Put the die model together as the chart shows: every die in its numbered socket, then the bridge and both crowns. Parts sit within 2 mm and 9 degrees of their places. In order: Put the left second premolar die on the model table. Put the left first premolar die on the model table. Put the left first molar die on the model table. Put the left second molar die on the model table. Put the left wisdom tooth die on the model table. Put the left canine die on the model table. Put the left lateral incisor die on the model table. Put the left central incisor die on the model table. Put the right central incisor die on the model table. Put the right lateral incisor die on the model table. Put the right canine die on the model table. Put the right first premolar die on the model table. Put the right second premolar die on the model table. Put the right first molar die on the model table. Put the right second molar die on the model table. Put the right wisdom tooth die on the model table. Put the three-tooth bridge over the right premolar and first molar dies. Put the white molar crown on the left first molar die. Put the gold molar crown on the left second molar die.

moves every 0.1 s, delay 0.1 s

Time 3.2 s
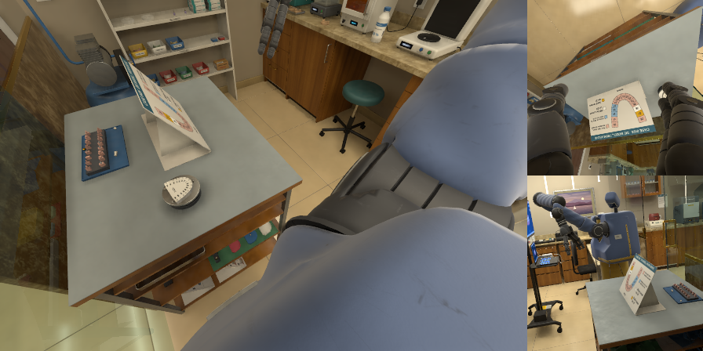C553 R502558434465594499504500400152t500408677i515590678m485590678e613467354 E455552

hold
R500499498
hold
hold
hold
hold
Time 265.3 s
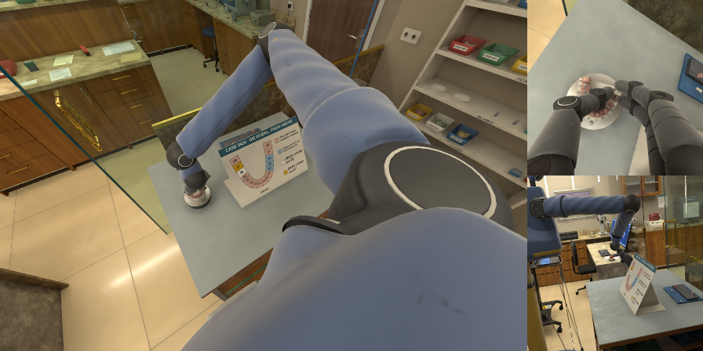C552 R425687380471582549560475576003t500487676i515508677m485516678e511556407 E455552

R500501498
hold
R500499499
hold
hold
hold
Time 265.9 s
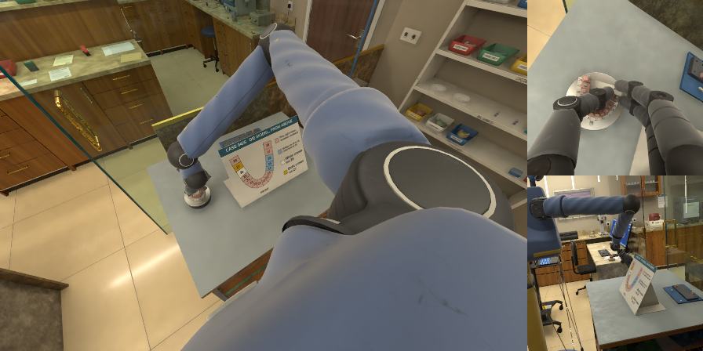C553 R425688380471583549560475576003t500487676i515508677m485516678e512557407 E455552

hold
R500499498501500499500
R500501498
R500502499501499499500
R500502499
R501502498
hold
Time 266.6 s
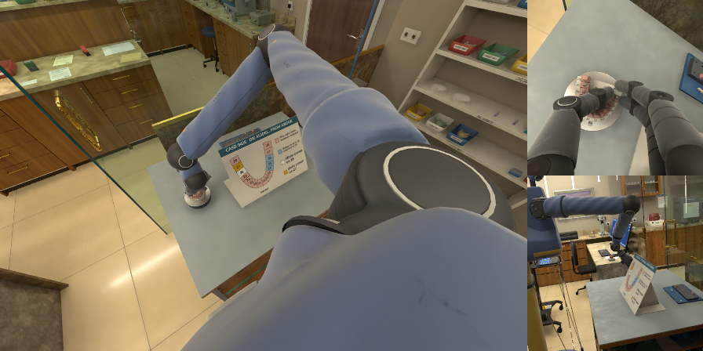C552 R425690381472582549558474577003t500487676i515508677m485516678e510557407 E455552

R500500498
hold
hold
Rt500502499i500501500
hold
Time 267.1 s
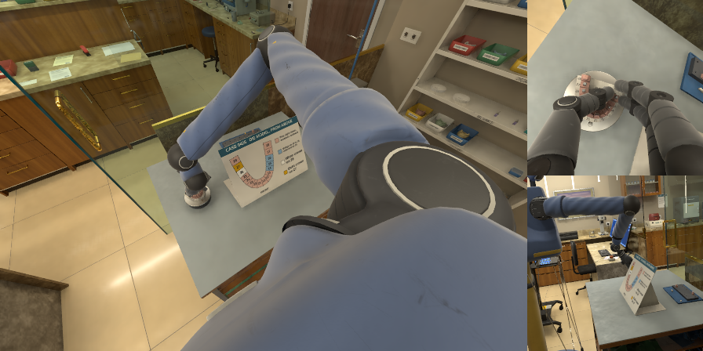C553 R425690380472582549558474577003t500487676i515508677m485516678e510558407 E455552

Rm500495498
hold
hold
R500500498
R500501498
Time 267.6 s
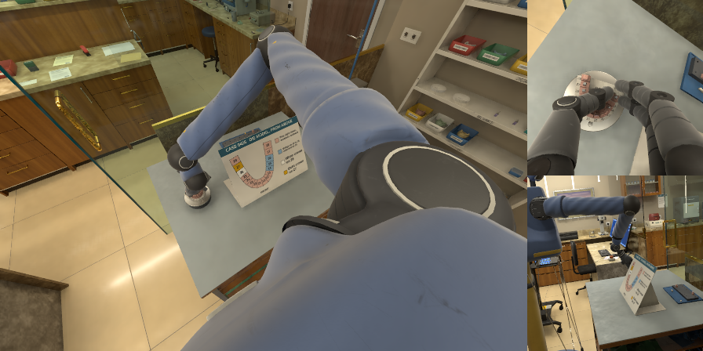C553 R425690380472582549558474577004t500486676i515509677m485516678e510558407 E455552

hold
hold
hold
hold
hold
R500499498501500500500
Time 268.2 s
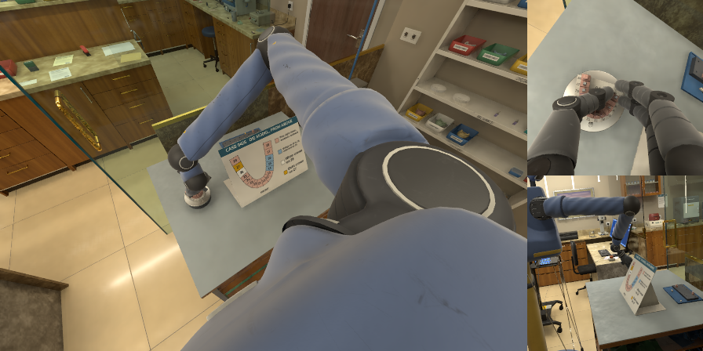C553 R425691380472582549558474577004t500486676i515509677m485516678e510558407 E455552

R501500498502500501500
R501500497503500502500
R501500497504500503500
R501500497504500502500
R501500497504500502500
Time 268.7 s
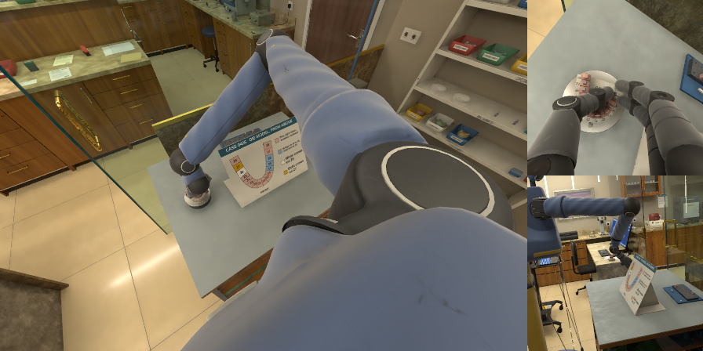C553 R425692380470579553559472576004t500486676i515509677m485516678e509560406 E455552

hold
Rt500502499m500497499
R500499498501501500500t500501500m500499500
R500499498t500499500i500501500m500501500
Rt500498500i500503500m500502500
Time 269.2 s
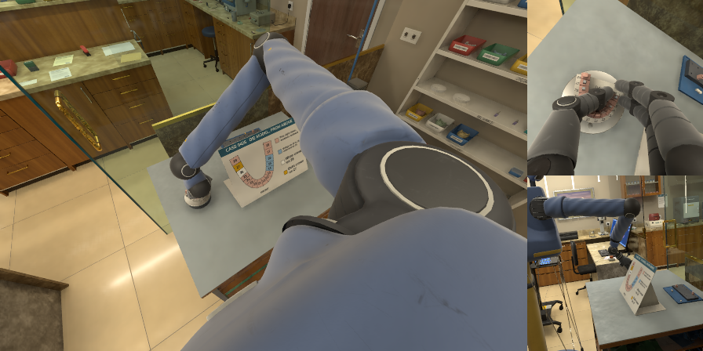C552 R425692380469577555560471574004t500486677i515509677m485517679e507562406 E455552

Rt500496500i500504500m500503500
Rt500495500i500505500m500504500
Rt500495500
Rt500495500m500500499
Rm500499500
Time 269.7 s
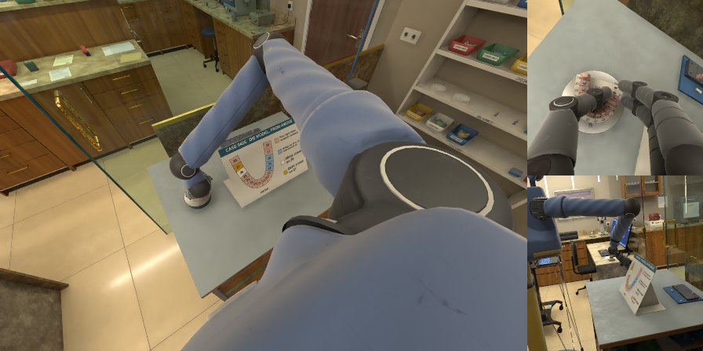C552 R425692380469577555560471574012t500483676i515514677m485521678e507562406 E455552

Rt500495501
Rm500499500
Rt500495502
Rt500495502
hold
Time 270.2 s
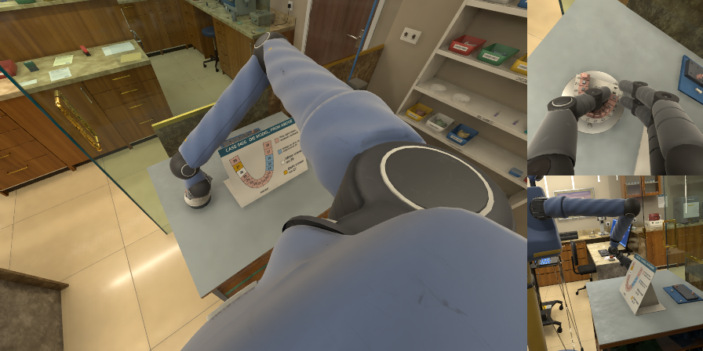C553 R425692380469577555560471574013t500481676i515514677m485519678e507561406 E455552

R499496497
R499490497t500495501
R500481498t500497501
R500474500t500501500i500503501
R501472506499502499500t500503499i500504501
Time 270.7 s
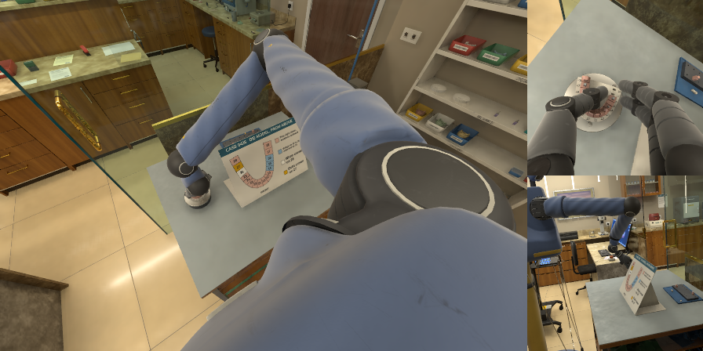C553 R425687380469577555560471574018t500476677i515515677m485519678e508559406 E455552

R501475514496505498500
R500479524494508496500
R501484532492511495500e518481505
R500490538490513495500i500501500e519483503
R501494542489515495500e519491503
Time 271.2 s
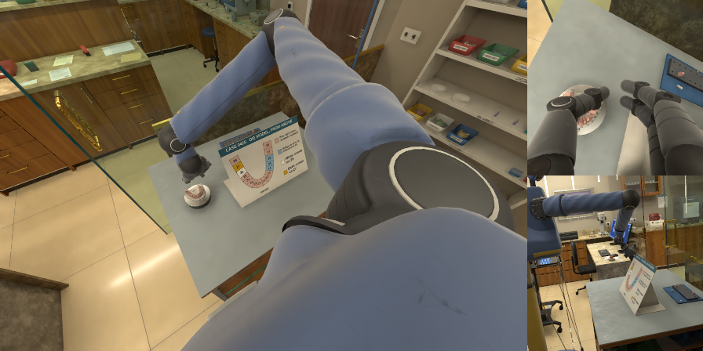C552 R426677394482585549570475568017t500479676i515518678m485519678e515547408 E455552

R503497544489516496500e519498503
R504500544489516497500e516501503
R507501546490516498500e515501502
R511502546491516499500
R515502546492517499500
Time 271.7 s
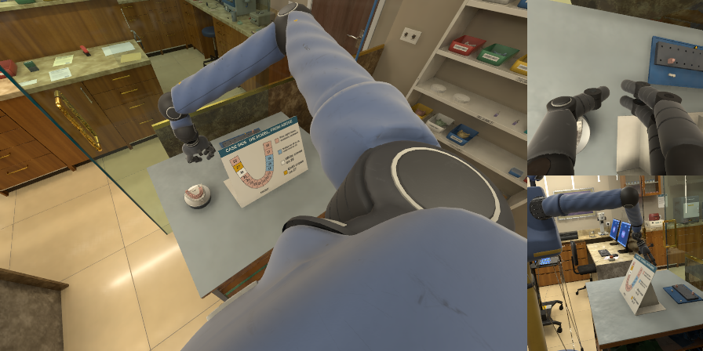C553 R429677415498593536584482551017t500479676i515519678m485519678e522546409 E455552

R519502547492517500500
R522503545493517501500
R526503546494518501500
R528502545495519501500e512505501
R529502543495519501500
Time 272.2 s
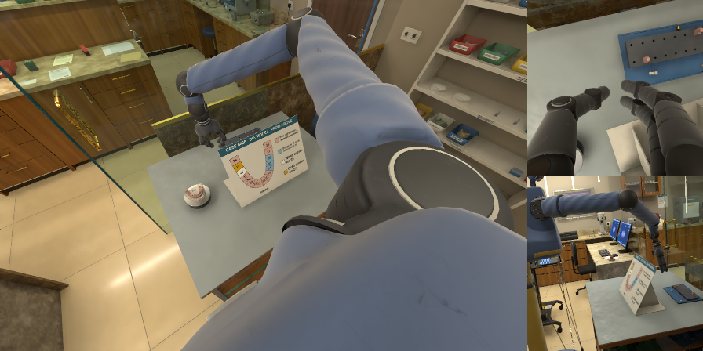C553 R440680440507597522597488523017t500479676i515519678m485519678e531549409 E455552

R531502543496518501500
R533503542496518501500
R535503542497519501500
R535503540497519501500
R535503538497518501500
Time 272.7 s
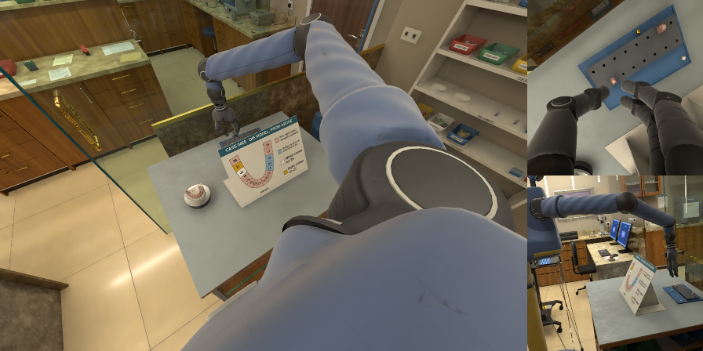C553 R458682462510599510599491490017t500479676i515519678m485519678e537552409 E455552

R532504536497517502500
R530504534497515502500
R528504530497514502500e492510499
R525504527497513503500
R523504525498512503500
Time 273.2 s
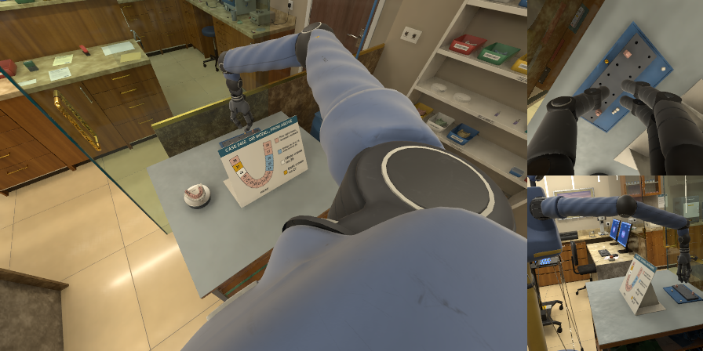C553 R474686480508600500592492462017t500479676i515519678m485519678e539557409 E455552

R521506521498510502500
R518506518498508502500
R515506515499506502500
R514507513500505501500
R510508509
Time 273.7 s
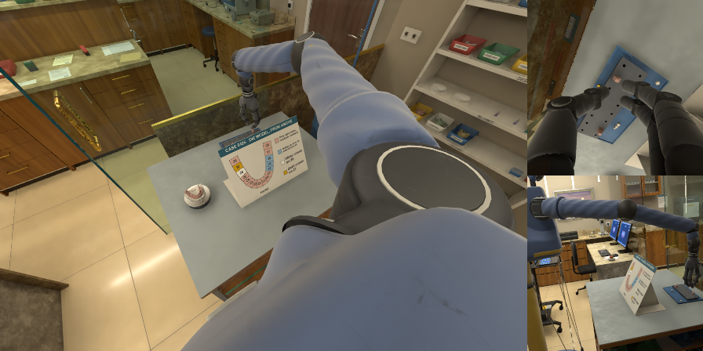C553 R484690492503600495585494448017t500479676i515519678m485519678e535564408 E455552

R507507506500501500500
R503505501
R502503499
R501501498
hold
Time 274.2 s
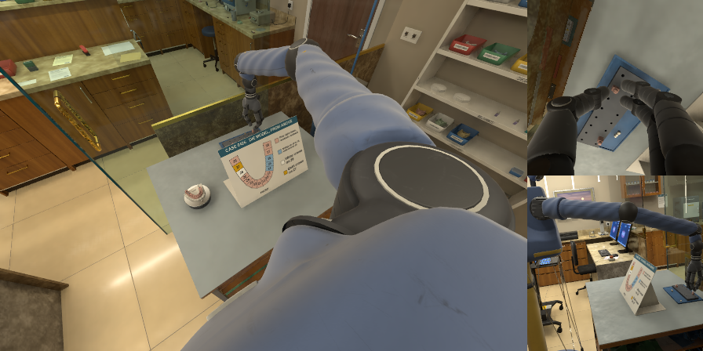C553 R486693494503600494585494447017t500479676i515519678m485519678e532566408 E455552

hold
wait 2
R501500497
R501503496501499500500
R501506496501497500500
R501508496500496500500
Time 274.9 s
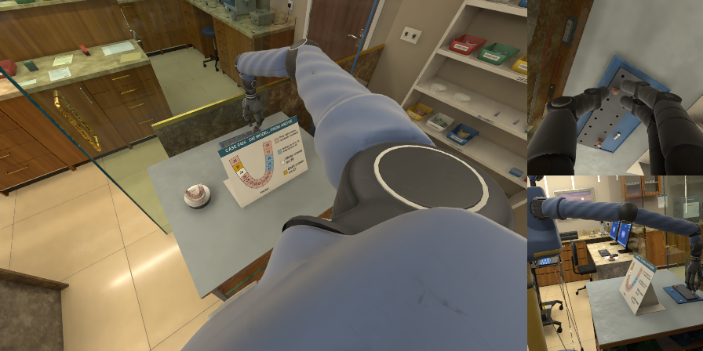C553 R486695494503600495585494448017t500479676i515519678m485519678e532567408 E455552

R501509496500497500500
R500509497500497500500
R501507497
R500505497
R500503497
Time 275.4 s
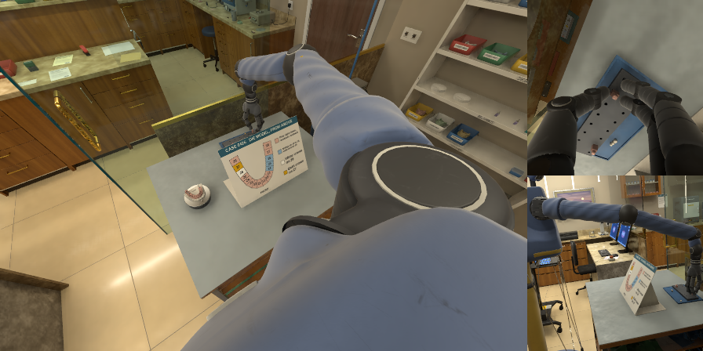C553 R486700494504600495588494453017t500479676i515519678m485519678e530570407 E455552

hold
R500499498
Rt500504500i500497500m500496500
R501498497i500496500m500495500
Rt500504500i500496500m500495500
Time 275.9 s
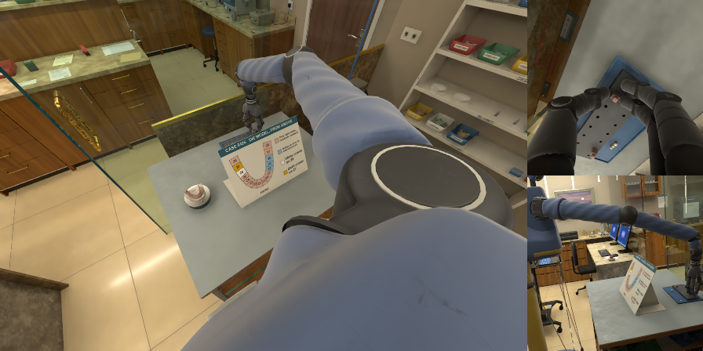C553 R486701494504600495588494453014t500481676i515518678m485518678e530571407 E455552

Rt500505500i500496500m500495500
Rt500499500i500496500m500499500
Rt500502499i500499499m500498499
Rt500504498i500497499m500495498
Rm500496498
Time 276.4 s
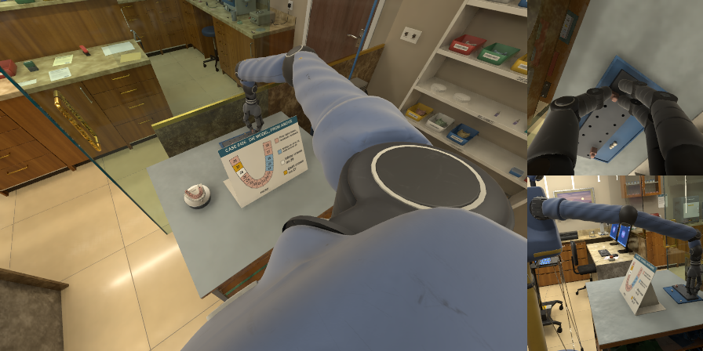C553 R486701494504600495588494452009t500483677i515514678m485515679e530571407 E455552

Rt500505498m500495498
hold
Rt500504499
Rt500502500m500496499
Ri500501500
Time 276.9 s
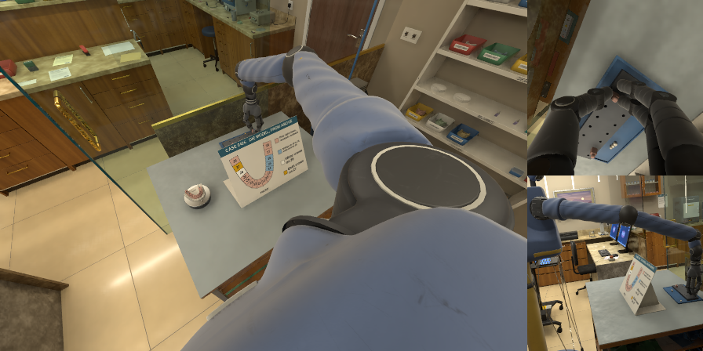C553 R486701494504600495588494453006t500485676i515512677m485515678e530571407 E455552

hold
hold
hold
R501497496
hold
hold
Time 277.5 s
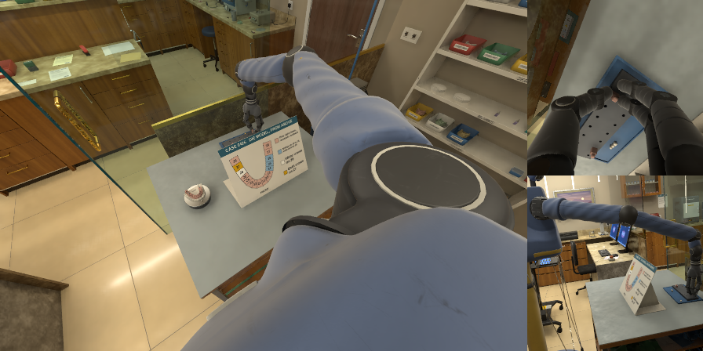C553 R486701494504600495588494453007t500484677i515513677m485515678e530571407 E455552

hold
R500497497
R500495497
R501492497
R501490497
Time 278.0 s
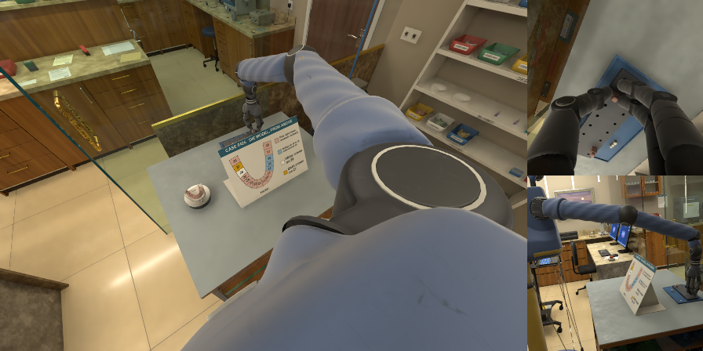C553 R486701493504600495588495453007t500484677i515513677m485515679e531570407 E455552

R501486497
R500482497
R499478494500499500500
R496476489500498500500
R491477481500494500500
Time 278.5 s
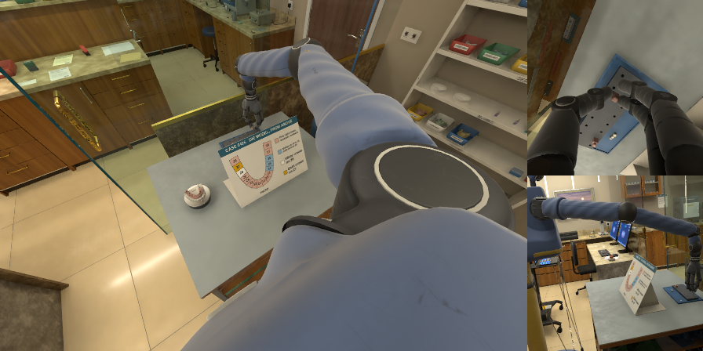C553 R486692492503600496588495453007t500484677i515513677m485515679e537563408 E455552

R486479473500491500500
R481482464499487500500
R478484459499484500500
R474487455499481500500
R473489453499480500500t500504499i500499500e502490499
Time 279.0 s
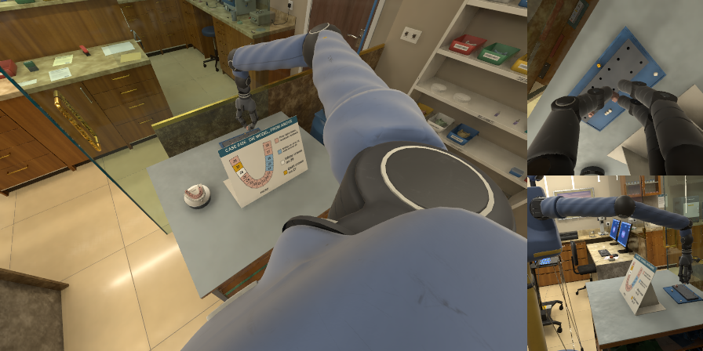C553 R478684479504600496595495470007t500484677i515513677m485515679e545557409 E455552

R473491452499480500500m500495498e499491499
R473492451499480500500t500504498i500498499m500494498e495493501
R473493451499480500500t500505498
R473495451499480500500
R473495451499480500500i500499500
